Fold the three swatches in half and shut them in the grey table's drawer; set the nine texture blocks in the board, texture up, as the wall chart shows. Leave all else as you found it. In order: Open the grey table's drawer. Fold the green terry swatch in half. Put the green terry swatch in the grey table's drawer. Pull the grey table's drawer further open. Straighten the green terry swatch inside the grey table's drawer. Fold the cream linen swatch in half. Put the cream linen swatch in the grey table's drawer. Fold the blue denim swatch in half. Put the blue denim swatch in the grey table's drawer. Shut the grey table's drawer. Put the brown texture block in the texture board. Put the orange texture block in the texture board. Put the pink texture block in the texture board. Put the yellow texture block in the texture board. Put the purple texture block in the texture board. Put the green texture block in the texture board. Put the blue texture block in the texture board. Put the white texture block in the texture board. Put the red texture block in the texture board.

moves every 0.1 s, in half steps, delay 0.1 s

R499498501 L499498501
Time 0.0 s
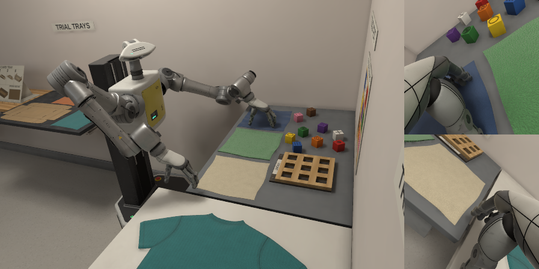C528 R461669488500600500596500471104t509490633i525612635m507613635r489613631e372563510 L560677608500600500404500530104t509510633i525388635m506387635r489387631e517664693

E507490
E524464
E546433
E562409
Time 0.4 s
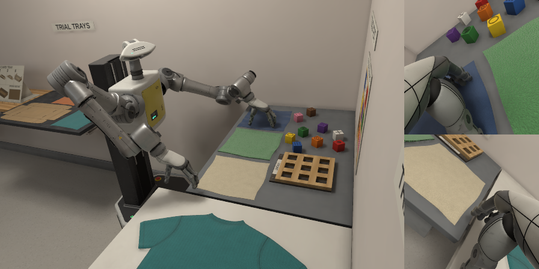C528 R461669488500600500596500471104t509490633i525612635m507613635r489613631e372563510 L560677608500600500405500530104t509510633i525388635m506387635r489387631e517664692

E565405
E552423
hold
hold
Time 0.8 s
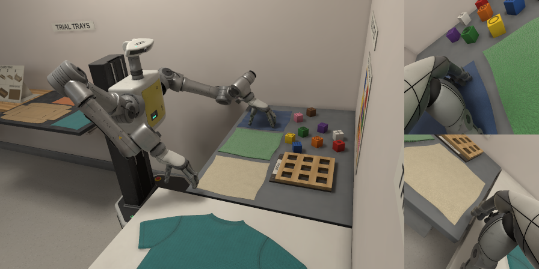C528 R461669488500600500596500471104t509490633i525612635m507613635r489613631e372563510 L560677608500600500405500530104t509510633i525388635m506387635r489387631e517664692

hold
hold
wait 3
R497494504 L499496503
R497486504e504490498 L499488503e500490500
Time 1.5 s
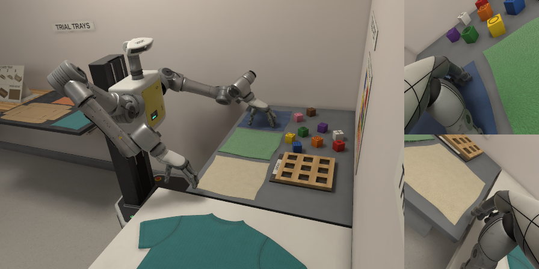C528 R461669488500600500596500471104t509490633i525612635m507613635r489613631e372563510 L560677608500600500405500530104t509510633i525388635m506387635r489387631e517664692

R499474503e505478497 L499476503e499478498
R498462501e505466496 L499464503e499466498
R496454502e504458498 L499454503e499458498
R497444504e504450503 L499444503e503450496
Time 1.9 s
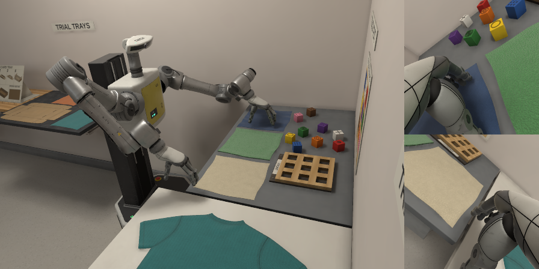C528 R461665488500600500596500471104t509490633i525612635m507613635r489613631e372559511 L560673608500600500405500530104t509510633i525388635m506387635r489387631e517659693

R499442503e504450505 L498442501e503448496
R499448503e504454500 L499448503e502452499
R498454501e505458497 L499454503e500456500
R498456501e505458497 L499456503e499458498
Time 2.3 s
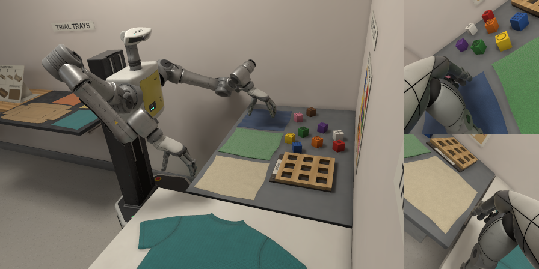C528 R461654488500600500596500471104t509490633i525612635m507613635r489613631e371548512 L560662608500600500405500530104t509510633i525388635m506387635r489387631e518649692

R499456503e505458497 L498456501e499458498
R497454504e504458498 L498454501e499456498
R497454504e504458498 L497456504e500456500
R498456501e505460496 L497456504e500458500
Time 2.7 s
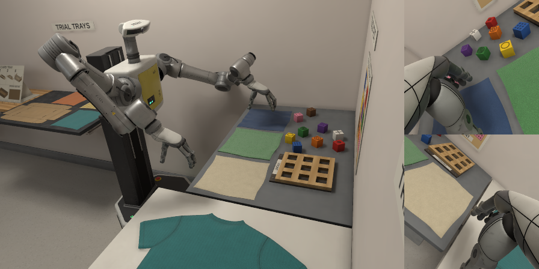C528 R461645488500600500596500471104t509490633i525612635m507613635r489613631e371539512 L560652608500600500405500530104t509510633i525388635m506387635r489387631e518640692

R499458503e505460496 L499458503e499460498
R499458503e505460496 L498458501e499460498
R497456504e504458498 L499456503e499458498
R496454502e504458498 L499456503e499458498
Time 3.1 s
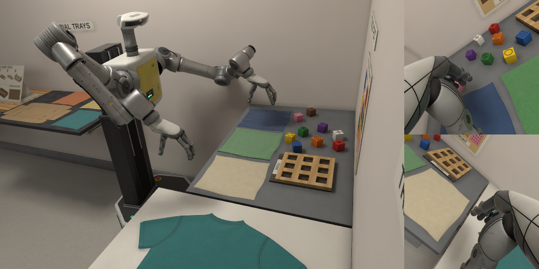C528 R461636488500600500596500471104t509490633i525612635m507613635r489613631e371530512 L560644608500600500405500530104t509510633i525388635m506387635r489387631e517631692

R496456502e505460496 L499458503e499460498
R499466503e506466490 L499468503e497466499
R499478503e508478489 L499478503e496476500
hold
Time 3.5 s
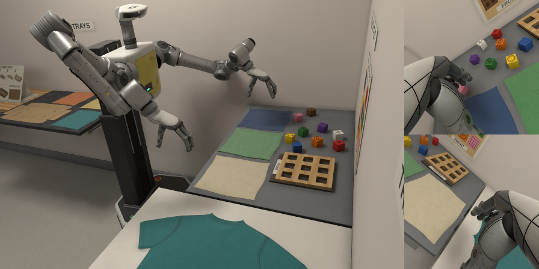C528 R461628488500600500596500471104t509490633i525612635m507613635r489613631e371522511 L560635608500600500405500530104t509510633i525388635m506387635r489387631e517622692

hold
hold
hold
hold
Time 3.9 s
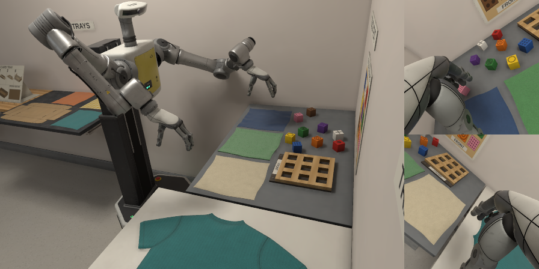C528 R461627488500600500596500471104t509490633i525612635m507613635r489613631e372521510 L560635608500600500405500530104t509510633i525388635m506387635r489387631e517621693

E496501
E480506
E453513
E420523
E388531
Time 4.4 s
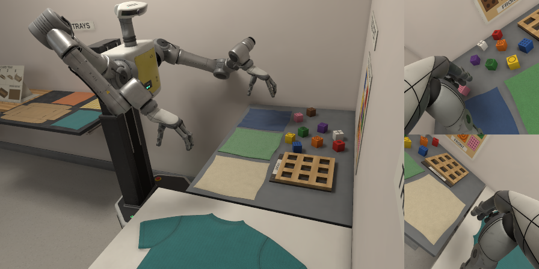C528 R461627488500600500596500471104t509490633i525612635m507613635r489613631e372521510 L560635608500600500405500530104t509510633i525388635m506387635r489387631e517621693

E364538
E349542
E346543
E354540
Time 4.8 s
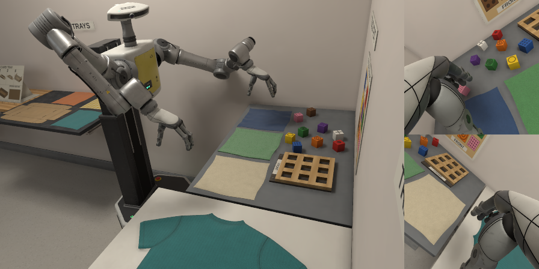C528 R461627488500600500596500471104t509490633i525612635m507613635r489613631e372521510 L560635608500600500405500530104t509510633i525388635m506387635r489387631e517621693

E374535
E403527
E439517
hold
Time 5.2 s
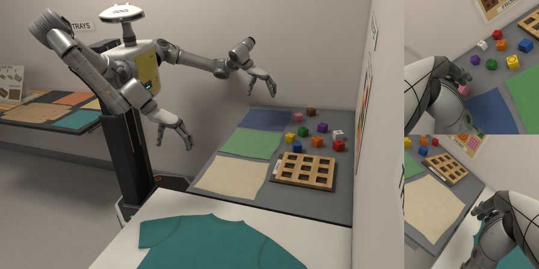C528 R461627488500600500596500471104t509490633i525612635m507613635r489613631e372521510 L560635608500600500405500530104t509510633i525388635m506387635r489387631e517621693

hold
hold
hold
hold
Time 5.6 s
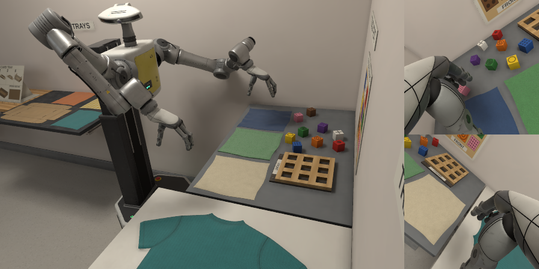C528 R461627488500600500596500471104t509490633i525612635m507613635r489613631e372521510 L560635608500600500405500530104t509510633i525388635m506387635r489387631e517621693

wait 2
E511500
E534501
E565503
E597504
E626505
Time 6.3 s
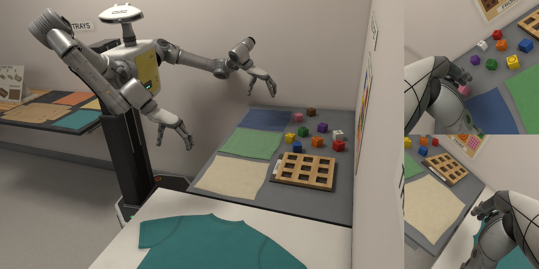C528 R461627488500600500596500471104t509490633i525612635m507613635r489613631e372521510 L560635608500600500405500530104t509510633i525388635m506387635r489387631e517621693

E647505
E658506
E659506
E650506
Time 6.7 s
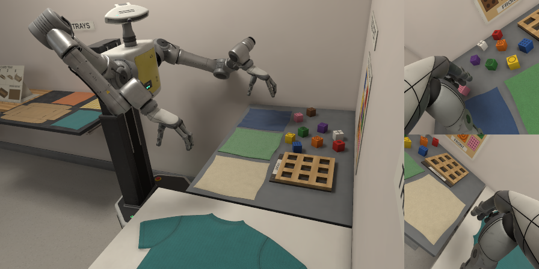C528 R461627488500600500596500471104t509490633i525612635m507613635r489613631e372521510 L560635608500600500405500530104t509510633i525388635m506387635r489387631e517621693

E631505
E604504
E570503
hold
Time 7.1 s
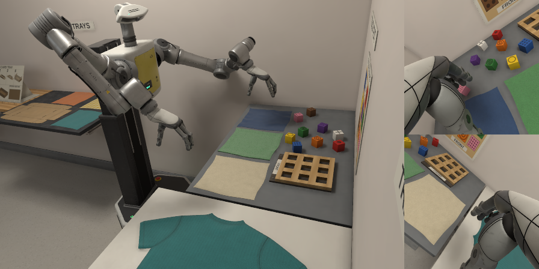C528 R461627488500600500596500471104t509490633i525612635m507613635r489613631e372521510 L560635608500600500405500530104t509510633i525388635m506387635r489387631e517621693

hold
hold
hold
hold
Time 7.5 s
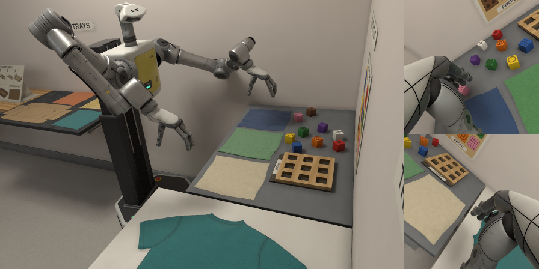C528 R461627488500600500596500471104t509490633i525612635m507613635r489613631e372521510 L560635608500600500405500530104t509510633i525388635m506387635r489387631e517621693

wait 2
B497497499
B488490496
B476480493
B466471490
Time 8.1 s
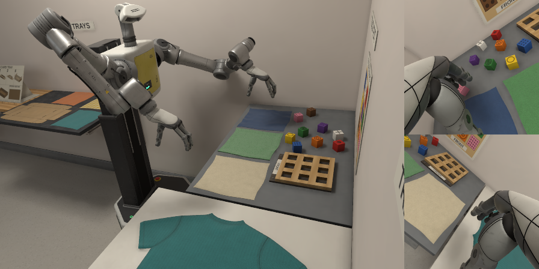C528 R458627487499600500595501470104t509490633i525612635m507613635r489613631e364520508 L557636606499600500405499530104t509510633i525388635m506387635r489387631e512621689

B460465487
B458464486
B461467488
B469474491
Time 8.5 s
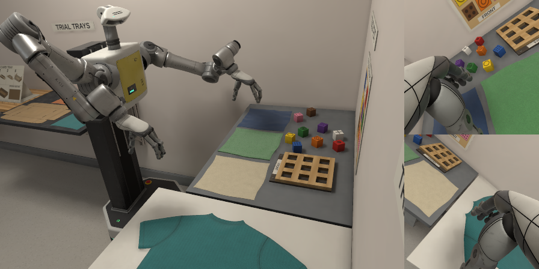C528 R433627476500600500594500467104t509490633i525612635m507613635r489613631e345520503 L536634592500600500406500533104t509510633i525388635m506387635r489387631e498621679

L507504508 B480483494
hold
hold
B500500499
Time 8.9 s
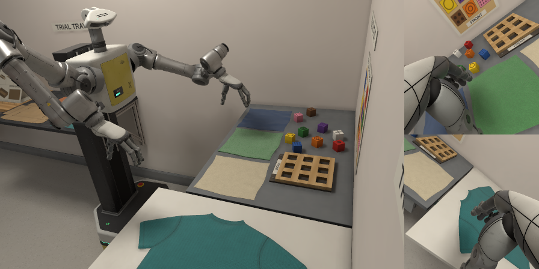C528 R419627471500600500594500465104t509490633i525612635m507613635r489613631e332520499 L524634585500600500406500535104t509510633i525388635m506387635r489387631e487621672

B498498499
B497497499
B497497499
B496496499
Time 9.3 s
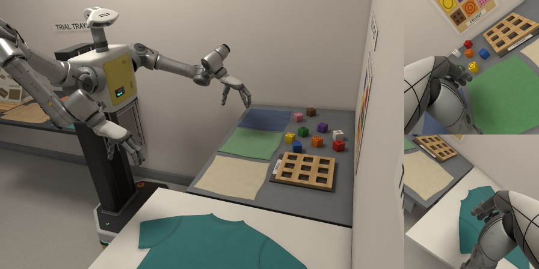C528 R419627471500600500594500465104t509490633i525612635m507613635r489613631e330521498 L524635584500600500406500535104t509510633i525388635m506387635r489387631e487621671

B495496499
B495496499
B494495498
B494494498
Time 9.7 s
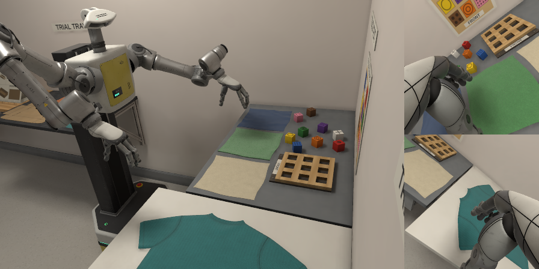C528 R416627470500600500594500465104t509490633i525612635m507613635r489613631e328521498 L522635583500600500407500536104t509510633i525388635m506387635r489387631e485621670

B493494498
B493494497
B492494497
B492493498
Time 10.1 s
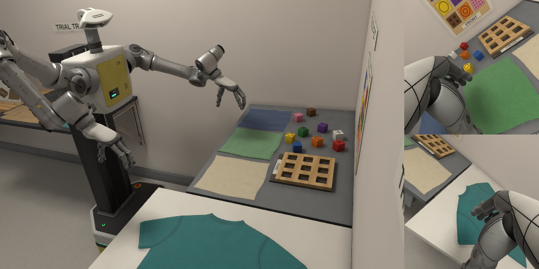C528 R411627468500600500593500464104t509490633i525612635m507613635r489613631e323521496 L518635580500600500407500536104t509510633i525388635m506387635r489387631e481621668

B492493498
B492493497
B492493497
B491492497
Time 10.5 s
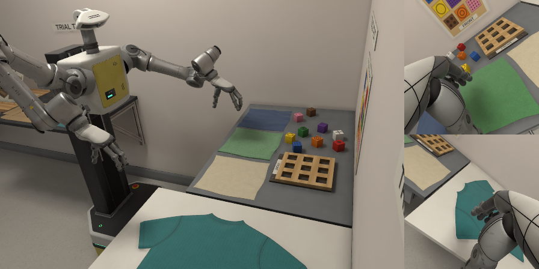C528 R406627466500600500593500463104t509490633i525612635m507613635r489613631e318521495 L513635578500600500407500537104t509510633i525388635m506387635r489387631e477621666

B491492497
B492493497
B492493498
B492493498
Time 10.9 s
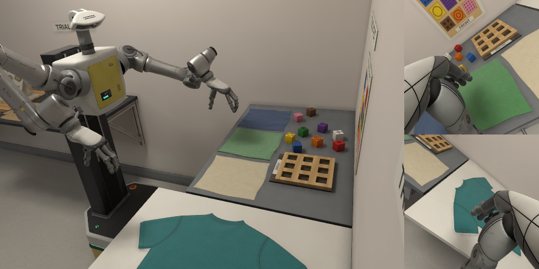C528 R400627464500600500593500462104t509490633i525612635m507613635r489613631e313521494 L508635575500600500407500538104t509510633i525388635m506387635r489387631e473621663

B492493498
B493494497
B493494498
B493494498
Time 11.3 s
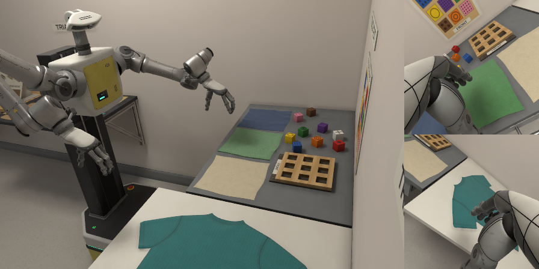C528 R395627462500600500592500462104t509490633i525612635m507613635r489613631e308521493 L504635572500600500408500538104t509510633i525388635m506387635r489387631e469621661

B494495498
B495496498
B495496498
B495496499
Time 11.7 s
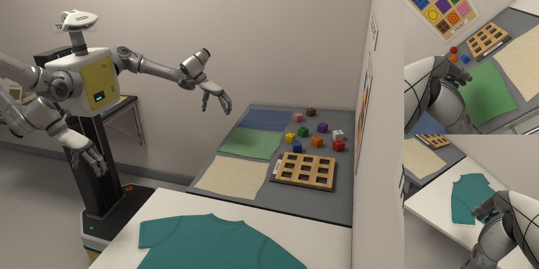C528 R391627461500600500592500461104t509490633i525612635m507613635r489613631e304521492 L500635570500600500408500539104t509510633i525388635m506387635r489387631e466621659

B496496499
hold
B498498499
hold
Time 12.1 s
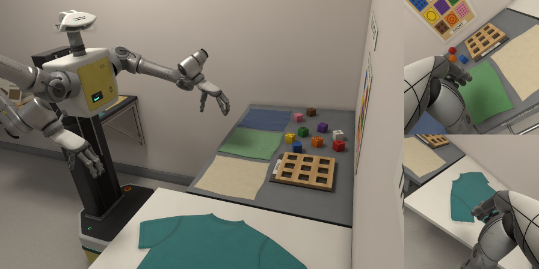C528 R388627460500600500592500461104t509490633i525612635m507613635r489613631e301521491 L498634569500600500408500539104t509510633i525388635m506387635r489387631e465621658

hold
hold
hold
hold
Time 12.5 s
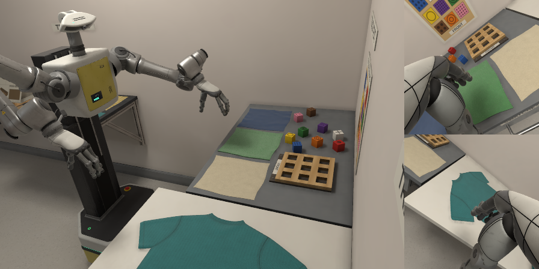C528 R388627460500600500592500461104t509490633i525612635m507613635r489613631e301521491 L498635569500600500408500539104t509510633i525388635m506387635r489387631e464621657

hold
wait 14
R502496499499500498500
R508494494498500494500
R519492483495500489500
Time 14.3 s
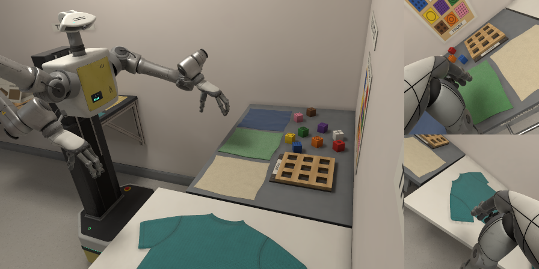C528 R388627459501600500592499461104t509490633i525612635m507613635r489613631e301521491 L498635569500600500408500539104t509510633i525388635m506387635r489387631e464621657

R528490475492500486500
R537488464489502481500
R544484457488502477500
R552482449487504475500e480574454
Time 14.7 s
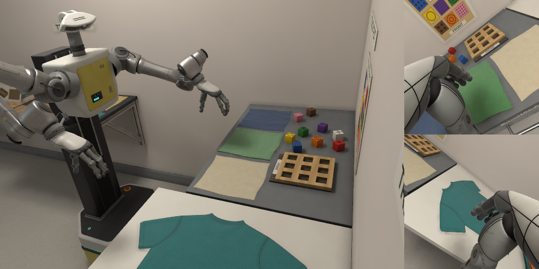C528 R396625453512599494591486461104t509490633i525612635m507613635r489613631e298527486 L498635569500600500408500539104t509510633i525388635m506387635r489387631e464621657

R559482444486506473500e484586448
R561486441484510474500e491600445
R567488438484512474500e504610444
R570496441485514476500e513624444
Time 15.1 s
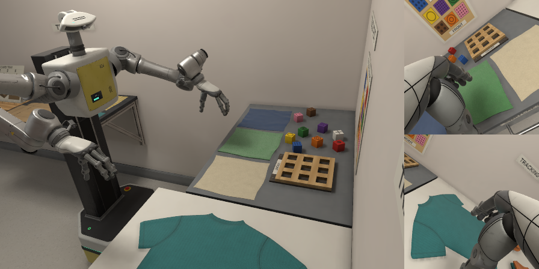C528 R409621440529594484585467458104t509490633i525612635m507613635r489613631e294543477 L498635569500600500408500539104t509510633i525388635m506387635r489387631e464621657

R574504444488516481500e529630446
R578512453492516486500e548636451
R587522469494516492500e569634457
R593532484498514496500e583634464
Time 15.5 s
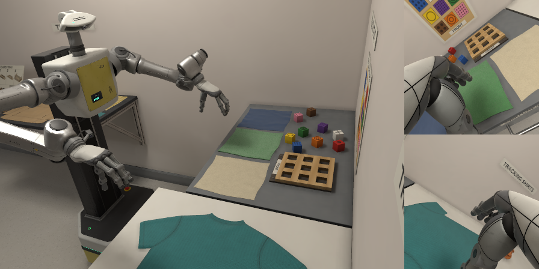C528 R425623428538589475575454452104t509490633i525612635m506613635r489613631e300568466 L498635569500600500408500539104t509510633i525388635m506387635r489387631e464621657

R600538505501510502500e603630475
R604544525504506509500e613620488
R609548546508502514500e626608500
R613550569510496518500e634596512
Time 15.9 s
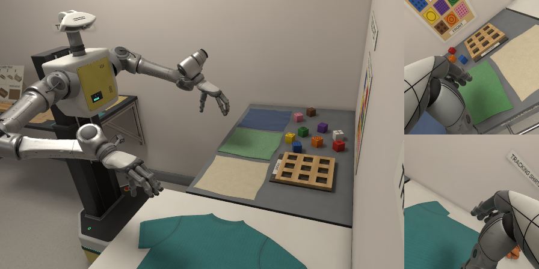C528 R446632429533591475574459446104t509490633i525612635m506613635r489613631e319593461 L498635569500600500408500539104t509510633i525388635m506387635r489387631e464621658

R612550587511490519500e634582523
R609544601511486521500e634568533
R602540610513482520500e631556541
R596534615513480520500e625544548
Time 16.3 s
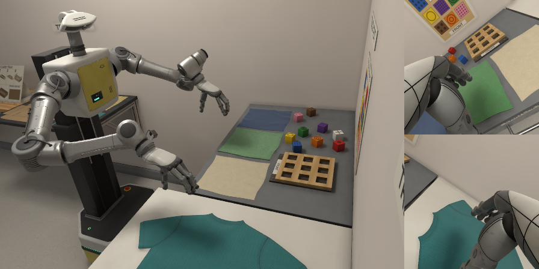C528 R469643447520597486582475449104t509490633i525612635m506613635r489613631e345610465 L498635569500600500408500539104t509510633i525388635m506387635r489387631e464621658

R584528614511478519500e613532549
R572520611508478518500e600522550
R559516605506480515500e589516549
R548510595507482512500e575512546
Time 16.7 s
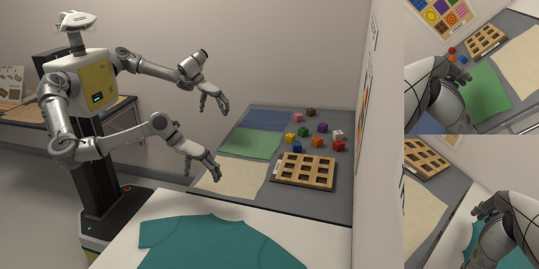C528 R486650470508600496592491461104t509490633i525612635m506613635r489613631e368617475 L498635569500600500408500539104t509510633i525388635m506387635r489387631e464621657

R536506578507484510500e561506539
R525502559503488507500e547504532
R515500539502492504500
R507500521501496502500
